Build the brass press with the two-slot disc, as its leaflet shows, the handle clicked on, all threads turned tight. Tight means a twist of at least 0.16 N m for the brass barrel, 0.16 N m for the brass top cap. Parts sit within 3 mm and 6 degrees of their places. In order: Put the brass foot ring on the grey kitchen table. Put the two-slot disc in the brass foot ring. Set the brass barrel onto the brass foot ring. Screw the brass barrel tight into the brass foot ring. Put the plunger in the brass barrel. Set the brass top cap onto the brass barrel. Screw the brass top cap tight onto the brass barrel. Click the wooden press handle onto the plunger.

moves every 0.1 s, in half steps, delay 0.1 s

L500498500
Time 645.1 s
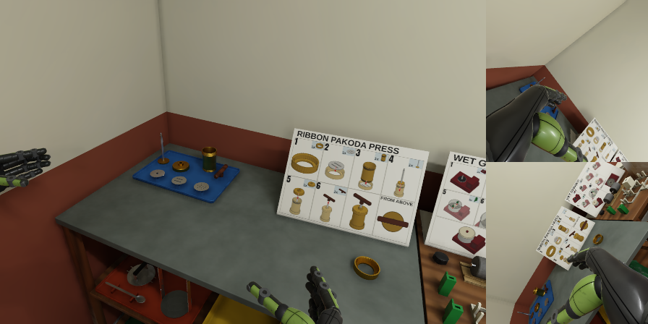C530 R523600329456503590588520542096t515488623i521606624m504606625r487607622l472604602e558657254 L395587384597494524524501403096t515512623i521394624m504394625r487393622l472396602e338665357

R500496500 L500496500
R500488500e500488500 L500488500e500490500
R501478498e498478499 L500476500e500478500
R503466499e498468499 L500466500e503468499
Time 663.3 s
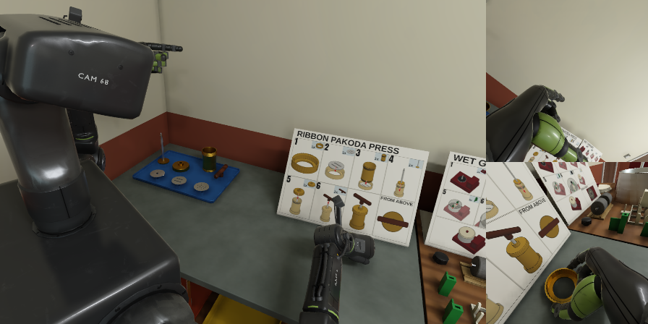C530 R592664417510574566599499485042t515509625i515586625m506545563r490542556l478541551e537639316 L459536440599494487487501401071t515512623i515395624m506457575r490461568l479461561e395614435

R487452499502496501500 L513554524503484525500t500488501i500516496
R457450505500486500500 L514572534503478534500t500490498i500512487
R430458511500476500500 L513582541499476539500t500491493i500505492
R412468514500470500500 L510588541498474541500t500489487i500503493
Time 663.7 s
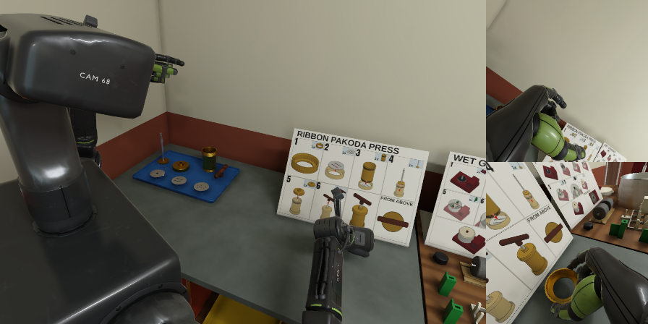C530 R585656418506574567600500492042t515508625i515586625m506545563r490542556l478541551e538639314 L462550448599515500500500400045t515497624i515417617m506457574r490460566l479461559e390616432

R406478516500470500500 L508588540498474541500t500489496i500504500m500500499r500500499
R404486516500468500500e494510494 L506590541496474542500t500501500i500501498m500499500
R405488517502468501500e496506495 L503590542491472541500t500500497m500499500
R406490516502468501500e494506499 L501590540490472540500t500495496i500503499m500500499
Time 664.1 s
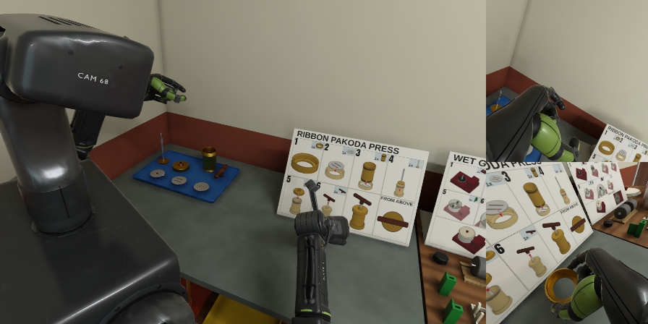C530 R564652421490574566599499516042t515508625i515586625m506545563r490542556l478541551e536642313 L463572459588545517519500402036t516489618i515420613m506456574r490460566l479461559e383614430

R404492516500468500500 L499590539490474540500t499500497i500499500m500501500
R401494517500468500500 L495590539488474539500t499502499r500500501
R403494518500468500500 L492590540486474538500t500502498m500500501
R405498517500468500500 L491592539482474538500
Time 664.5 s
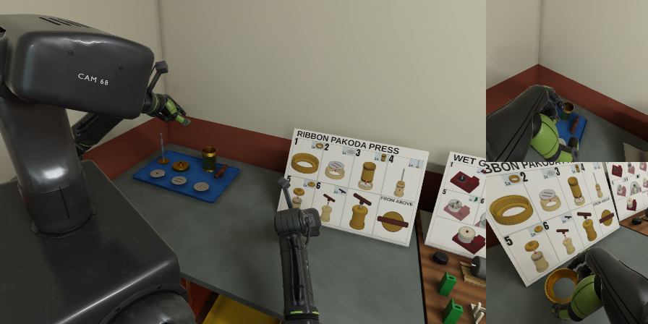C530 R541651426474574562592499539042t515508625i515586625m506545563r490542556l478541551e533643314 L462594469565571528539500408035t515488614i515419613m506457574r490460566l479461559e381607431

R403500518502468501500e492498514 L489592538480474537500
R403502518502468501500e490496517 L486594538481474535500
R405502517500468500500 L484594537479474534500
R404506516500468500500 L481594535479476531500
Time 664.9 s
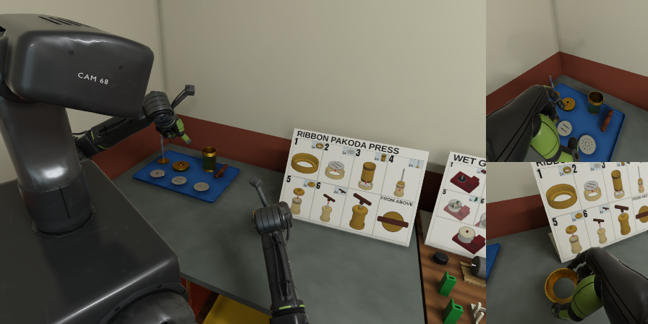C530 R519652430460574554580499560042t515509625i515586625m506545563r490542556l478541551e530643318 L458616479538589526557500417035t515488612i515419613m506456575r490460566l479461559e389610434

R406514516500468500500 L478592536477476530500
R413526515500472500500 L475594534476476528500e536518506
R432536512500478500500 L473594533476478525500e532512505
R465544504502488501500 L471590529478480522500
